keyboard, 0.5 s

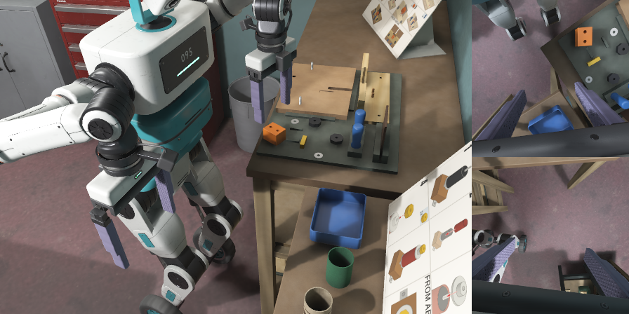R -206 606 511, 0 100 0, -49 0 -87, 128. L 46 622 900, 0 100 0, 68 0 74, 90. Base. Camera 1707, -5 65 76, 100 7 0

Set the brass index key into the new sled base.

L> d58 f89 w73 e41 x41
